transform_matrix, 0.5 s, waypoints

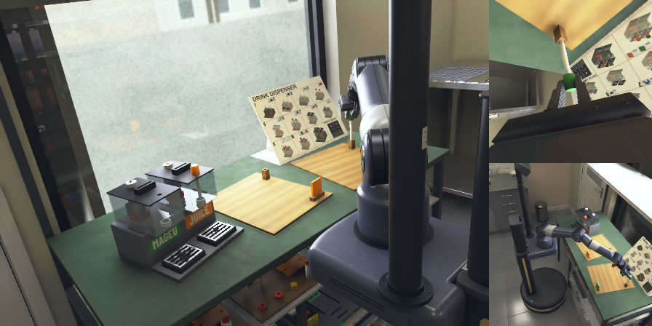R 625 -604 152, 53 -41 -74, 61 79 0, 22. Base. Camera -357 668 620, 75 -55 -37, -62 -77 -13
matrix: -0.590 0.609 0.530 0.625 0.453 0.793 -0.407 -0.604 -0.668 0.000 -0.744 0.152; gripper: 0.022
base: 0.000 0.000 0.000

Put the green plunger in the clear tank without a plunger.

matrix: -0.590 0.609 0.530 0.622 0.456 0.793 -0.403 -0.571 -0.666 0.004 -0.746 0.225; gripper: 0.000
